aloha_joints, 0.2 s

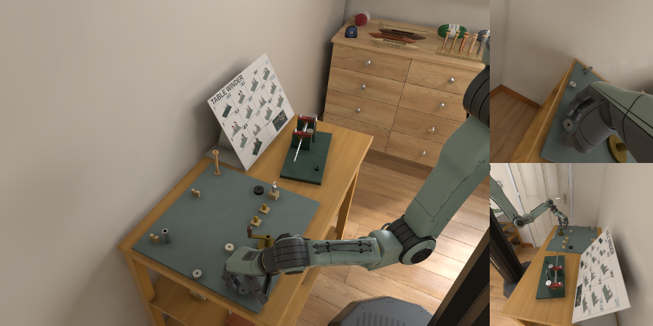R joints -38 8 103 -29 -88 49, 540 248 32, 0 1 -100, 96 -29 0, 35, tips 20 29 148, 31 83 150, 8 83 149, -13 48 79. Torso joints 673. Base. Camera 332 761 976, 26 -70 -66, -94 -34 -2
[-0.663, 0.146, 1.806, -0.508, -1.544, 0.864, 0.30, 0.020, 0.029, 0.148, 0.031, 0.083, 0.150, 0.008, 0.083, 0.149, -0.013, 0.048, 0.079, 0.673, 0.000, 0.000, 0.000]

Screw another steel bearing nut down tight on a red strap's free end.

[-0.662, 0.142, 1.799, -0.508, -1.532, 0.870, 0.30, 0.020, 0.029, 0.148, 0.031, 0.083, 0.150, 0.008, 0.083, 0.149, -0.013, 0.048, 0.079, 0.673, 0.000, 0.000, 0.000]
